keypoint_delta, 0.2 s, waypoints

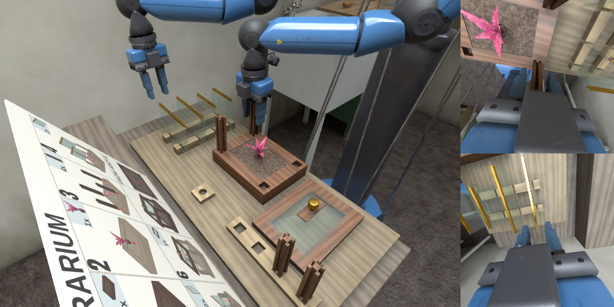R -213 361 675, 9 99 -12, -79 0 -62, 33. L 61 419 631, 4 100 3, -62 0 79, 42. Base. Camera 540, -1 67 75, 100 2 0

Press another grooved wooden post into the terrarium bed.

R500500500500500500500500500 L501501500499500500499500500 B500500500
